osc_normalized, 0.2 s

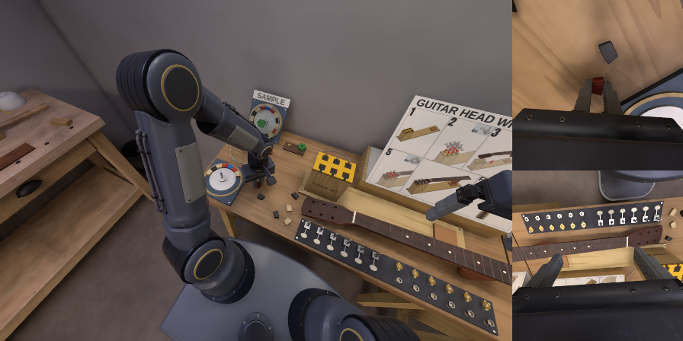R 297 -266 323, 0 0 -100, 0 100 0, 110. L 378 190 21, 0 0 -100, -75 66 0, 17. Base. Camera 37 31 649, 51 25 -82, 44 -90 0

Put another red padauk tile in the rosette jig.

[0.000, 0.000, 0.000, 0.000, 0.000, 0.000, -1.00, 0.000, 0.004, 0.073, 0.000, 0.000, 0.000, 1.00, 0.000, 0.000, 0.000]
